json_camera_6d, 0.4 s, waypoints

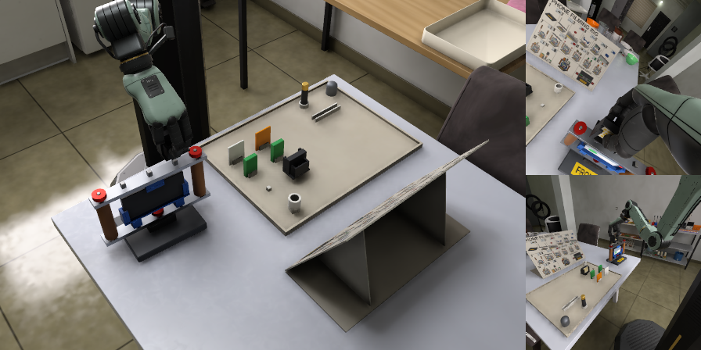R -190 -73 1144, -1 67 74, 58 60 -55, 26, tips 20 34 148, 31 79 150, 7 79 150, -13 52 68. Base. Camera 1778, 1 -70 -71
{"arm": {"position": [-0.190, -0.073, 1.144], "rotation": [0.815, -0.425, 0.394, 0.580, 0.603, -0.548], "gripper": 0.026, "thumb": [0.020, 0.034, 0.148], "index": [0.031, 0.079, 0.150], "middle": [0.007, 0.079, 0.150], "ring": [-0.013, 0.052, 0.068]}, "base": [0.000, 0.000, 0.000]}

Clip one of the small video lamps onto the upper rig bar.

{"arm": {"position": [-0.192, -0.070, 1.148], "rotation": [0.819, -0.417, 0.394, 0.574, 0.609, -0.547], "gripper": 0.011, "thumb": [0.022, 0.065, 0.137], "index": [0.029, 0.062, 0.145], "middle": [0.007, 0.063, 0.144], "ring": [-0.013, 0.052, 0.068]}, "base": [0.000, 0.000, 0.000]}
